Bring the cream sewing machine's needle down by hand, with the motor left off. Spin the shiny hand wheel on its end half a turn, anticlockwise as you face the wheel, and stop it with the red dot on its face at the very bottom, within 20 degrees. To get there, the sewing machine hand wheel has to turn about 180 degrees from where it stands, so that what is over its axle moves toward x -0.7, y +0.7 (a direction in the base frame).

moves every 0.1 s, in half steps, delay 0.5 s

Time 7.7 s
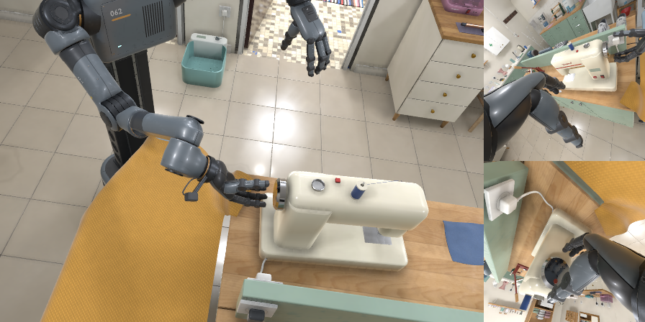C554 R531696366599494489508598517085t517495624i528597625m506598625r483597621e429705435 L552657451500600500436500577096t517513622i529394623m506393625r482393621e545658546

R504500502t500513500m500494500
Rt501514500i499492500
Rt501515501i499491501
Rt501516501
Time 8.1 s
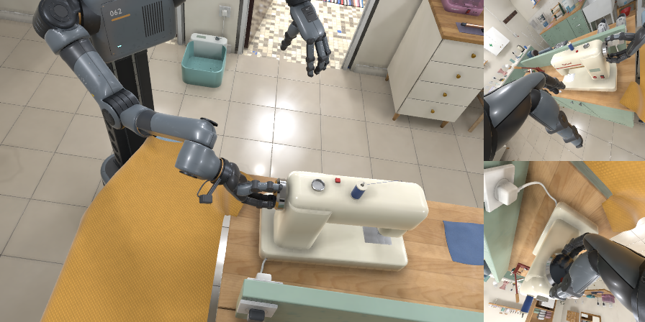C554 R538697366599494488508598517074t517502624i528591625m506593625r484589621e432700433 L552657450500600500436500577096t517513622i529394623m506393625r482393621e545658546

R504500502487500501500t501517500i499490500
R504500502471502502500t501518500m500494500
R504502502448502503500t501519500i499489500m500493500
R504502502427500502500t501520499
R504502500416498502500t502522499i499488500e464540508
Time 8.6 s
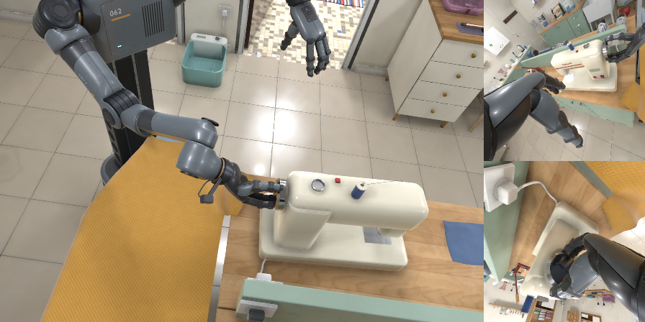C554 R538697366599494488508598517072t517503624i528590625m506592625r484585621e432700433 L552657451500600501436500577096t517513622i529394623m506393625r482393621e545658546

R504502500412498504500t502523499i499487500e451534491
R504504502412498504500
R504504500414496505500t502525499i499486500m500492499
R504504500414498505500t501524499
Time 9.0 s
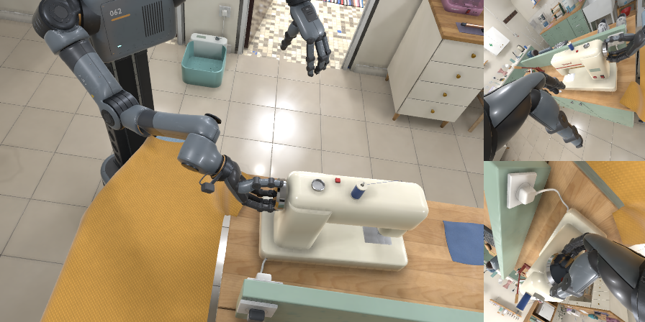C554 R538697366599493489506599488072t517503624i528590625m506592625r484585621e430703434 L552657451500600501436500577096t517513622i529394623m506393625r482393621e545658546

R503504499414498505500i499487500
R503502499413498507500t501523499m500493500
R503500497413500507500t501522499i499488500
R502498496413500507500t502521500
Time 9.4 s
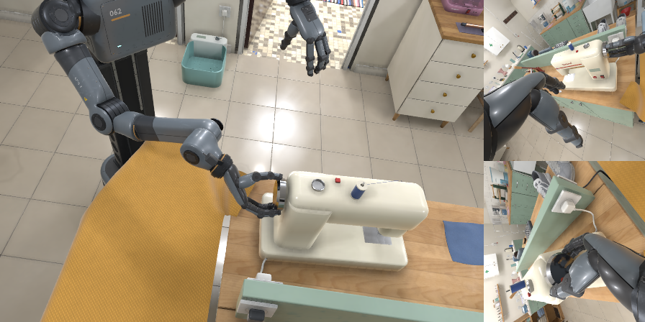C554 R538696366600492497504573432072t517503624i528590625m506592625r484585621e422711434 L552657451500600500436500577096t517513622i529394623m506393625r482393621e545658546

R503502497413500507500i499490501m500494500
R503506499413502507500t503521500e565480560
R502506501413504507500i499493500m500497500e537478519
R503504497414506505500t501525499i499488500m500494499e512480479
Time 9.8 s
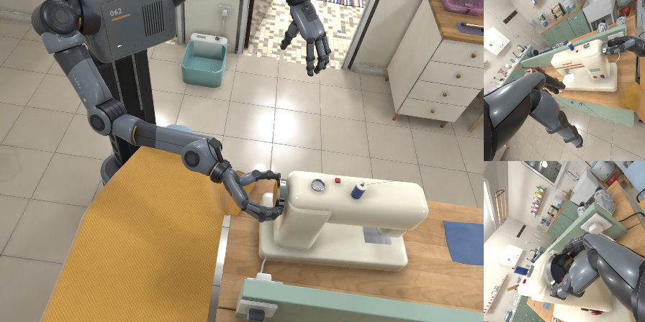C554 R538696366600498502503518402072t516503623i527589625m506592624r484585621e419714437 L552657451500600500436500577096t517513622i529394623m506393625r482393621e545658546

R503504497414506505500t501528498i499485499m500492499e497478453
R503504497414504505500e491472437
R504504495414504505500t500526499i499486500
R502504495429504503500t500524499i499487500m500493499e505456445
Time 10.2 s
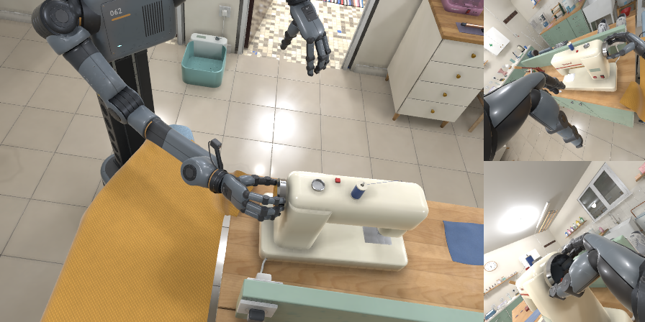C554 R538696367600506502504456410072t518502624i527590625m506591625r484585621e430714449 L552657451500600500436500577096t517513622i529394623m506393625r482393621e545658546

R503502493449504501500t500522499
R501502492471504500500i499487500
Rt499521499i499488500
Rm500494500
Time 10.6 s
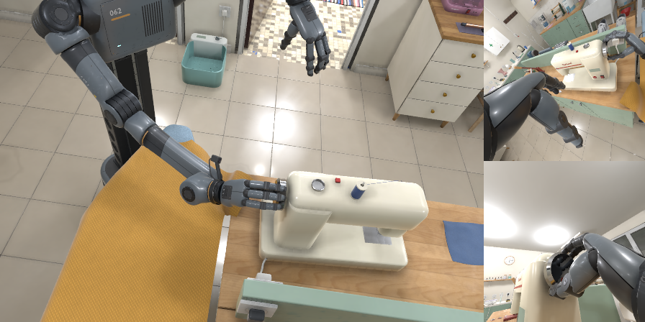C554 R538696367599509495506411454071t518503624i528590624m506592625r484585621e430709441 L552657451500600500436500577096t517513622i529394623m506393625r482393621e545658546

Rt499520500
Rt499517500i499490501m500495500
R502500495t500507501i500496501m500498500
R503500499t500499500i500501500m500500499
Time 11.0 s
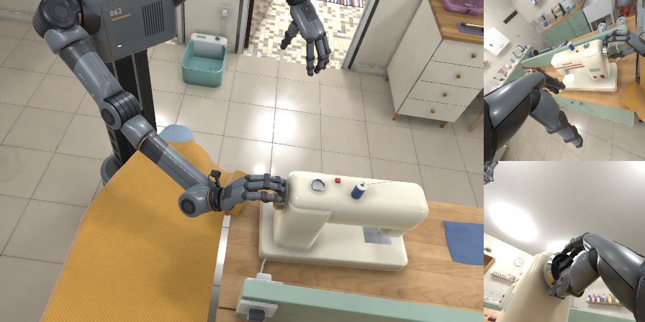C554 R538697367599508491507401485072t518503624i528590624m506592624r484585621e431702433 L552657451500600500436500577096t517513622i529394623m506393625r482393621e545658546

R503500499500500500500t500499500m500501500r500501500
R500500500t500499500i500502500m500502500r500503500
Rt500498500i500502500m500502500r500504500
R496500500t500496500i500505500m500504500r499506500
R482498501t499491500i501509500m500509500r499515500
R466498502t499488498i501511499m500512500r499515500
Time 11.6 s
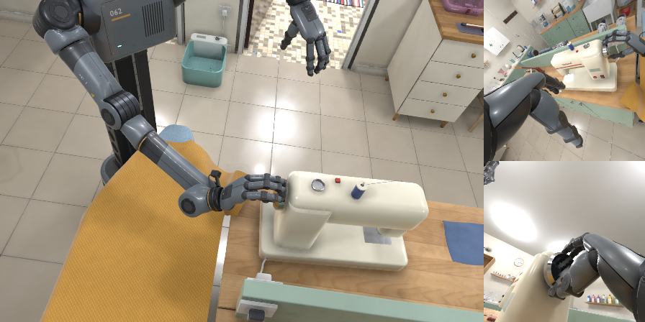C554 R538696367599508490506401485074t518502624i528591625m506592625r484585621e431703434 L552657451500600500436500577096t517513622i529394623m506393625r482393621e545658546

R437498504
R412496506i500504499r499507500
R403496507
R409496507r500503500
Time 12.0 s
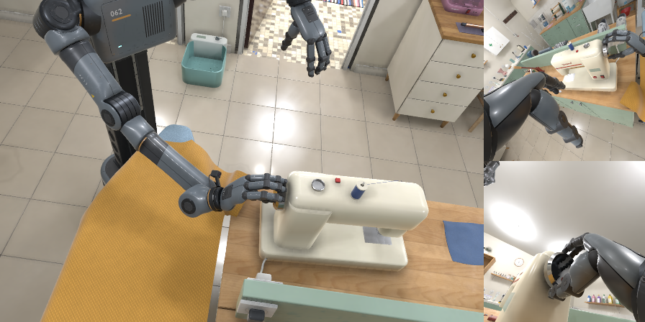C554 R538697367599508491507401485079t518499624i528594625m506595624r484589621e430703434 L552657451500600500436499577096t517513622i529394623m506393625r482393621e545658546

R441498504
R477500503
hold
R503500499
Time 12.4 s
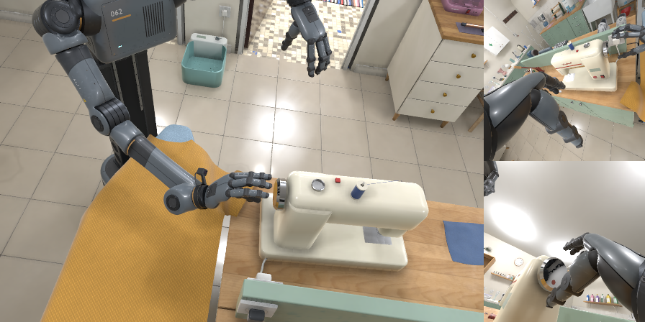C554 R526696368599509490507401484096t517488622i529605624m506607624r482604621e418715437 L553657451500600501436499577096t517513622i529394623m506393625r482393621e545658546

hold
hold
hold
R498500499
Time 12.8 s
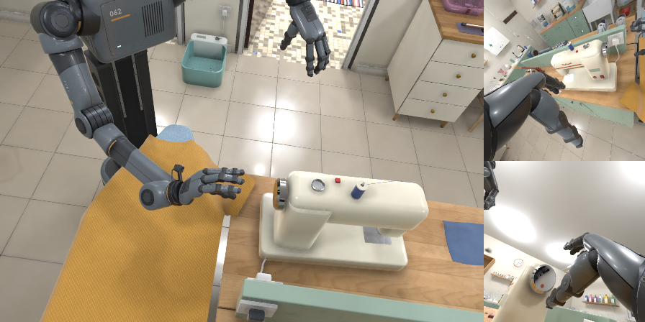C554 R513696369599508490507401485096t517487622i529606623m506607624r482607621e407721439 L552657450500600500436500577096t517513622i529394623m506393625r482393621e545658546

R498500499
hold
hold
hold
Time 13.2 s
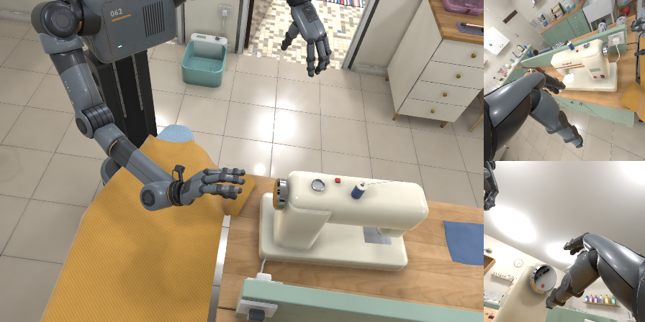C554 R513696369599508490507401485096t517487622i529606623m506607624r482607621e407721439 L552657451500600500436499577096t517513622i529394623m506393625r482393621e545658546

hold
hold
hold
hold
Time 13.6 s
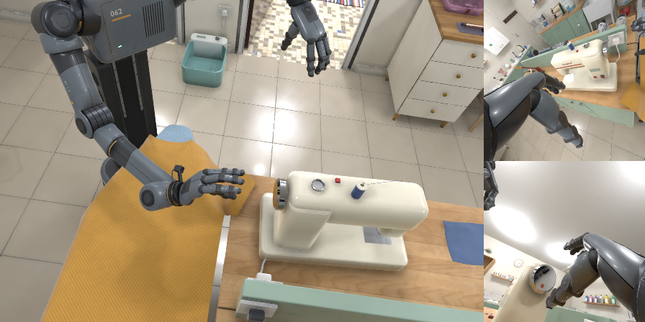C554 R513696369599508490507401485096t517487622i529606623m506607624r482607621e407721439 L552657451500600501436499577096t517513622i529394623m506393625r482393621e545658546

hold
hold
hold
hold
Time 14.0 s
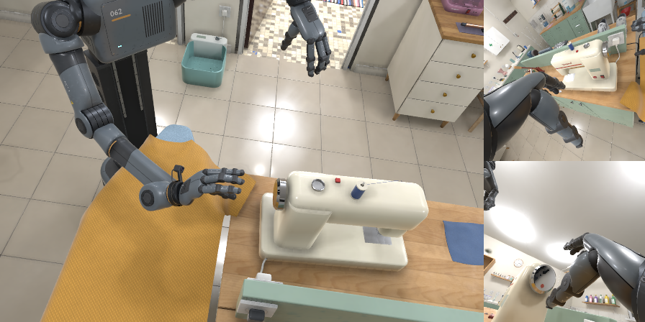C554 R513696369599508490507401485096t517487622i529606623m506607624r482607621e407721439 L552657451500600500436499577096t517513622i529394623m506393625r482393621e545658546

hold
hold
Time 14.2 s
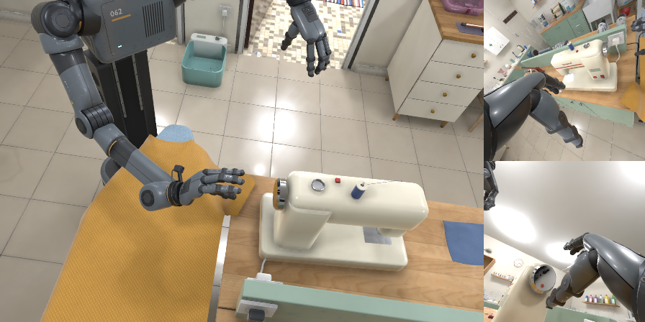C554 R513696369599508490507401485096t517487622i529606623m506607624r482607621e407721439 L552657451500600500436499577096t517513622i529394623m506393625r482393621e545658546

hold
hold
hold
hold
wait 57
done
